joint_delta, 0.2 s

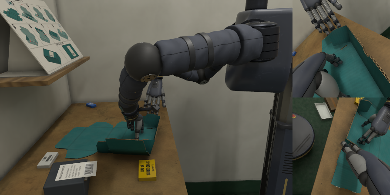R joints 33 29 -38 108 57 -101 -38, 438 -145 82, -2 -35 -94, 4 94 -35, 29, tips 56 104 74, 27 144 97, 5 152 104, -19 146 96, -40 123 85. L joints 86 36 -125 95 116 -19 -46, 481 90 16, 1 -1 -100, -18 98 -2, 88, tips 15 4 124, 23 -99 125, 6 -99 125, -10 -40 66, -21 -39 60. Torso joints 725. Base. Camera 174 928 487, 29 -91 -31, -96 -29 -4

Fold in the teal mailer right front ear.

R549466459447490492485501i500500500m499502498r501500501l500500500 L460512530478516486449504t493503499i500500500m499499501r500500500l500500500 T499 B500500500
